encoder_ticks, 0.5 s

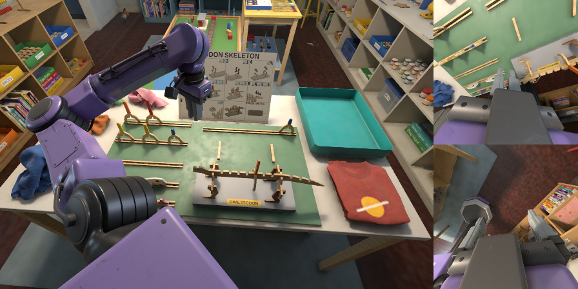R joints 153 6 -53 80 47 -95 -27, 416 -568 379, 0 0 -100, 0 -100 0, 94. L joints 136 98 62 118 -33 -140 84, 372 447 253, -1 0 -100, 15 -99 0, 13. Torso joints 723. Base. Head 47 50. Camera 102 57 674, 43 47 -77, 74 -68 0
3784,2117,1440,2957,2584,971,1746,94,3591,3168,2752,3392,1668,461,3001,13,723,0,0,2048,2587,2620

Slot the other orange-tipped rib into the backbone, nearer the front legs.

3784,2117,1440,2959,2584,974,1744,94,3624,3278,2762,3227,1606,339,2554,13,724,0,0,2048,2586,2620
